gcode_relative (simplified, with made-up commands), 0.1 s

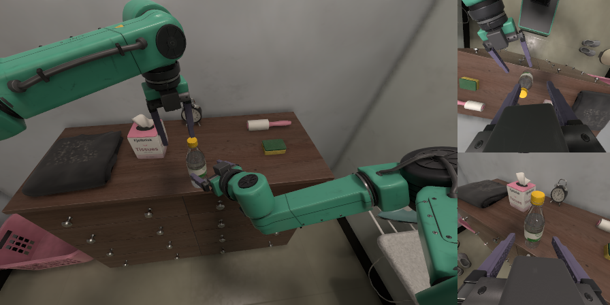R 495 10 160, 75 40 -53, 48 -88 0, 80. L 496 71 296, 1 0 -100, -32 95 -1, 55. Camera 132 -10 601, 69 -8 -72, -12 -99 0

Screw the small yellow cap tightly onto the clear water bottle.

T1 G91 G1 X-0.6 Y-0.6 Z0.9
T2 G91 G1 X-1.5 Y0.1 Z-0.4
